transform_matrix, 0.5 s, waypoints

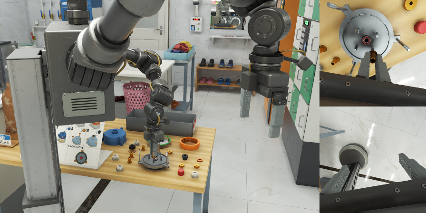R 416 -479 505, 0 0 -100, 0 -100 0, 110. L 350 217 82, 0 0 -100, 27 -96 0, 13. Base. Camera 30 -1045 765, 25 91 -33, 96 -26 1
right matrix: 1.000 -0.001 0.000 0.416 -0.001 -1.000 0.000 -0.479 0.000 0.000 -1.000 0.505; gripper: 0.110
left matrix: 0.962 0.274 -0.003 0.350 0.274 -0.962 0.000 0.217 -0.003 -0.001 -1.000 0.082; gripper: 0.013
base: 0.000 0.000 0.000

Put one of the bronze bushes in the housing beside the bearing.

right matrix: 1.000 -0.001 0.000 0.416 -0.001 -1.000 0.000 -0.478 0.000 0.000 -1.000 0.505
left matrix: 0.962 0.274 -0.003 0.350 0.274 -0.962 0.000 0.217 -0.003 0.000 -1.000 0.069; gripper: 0.000
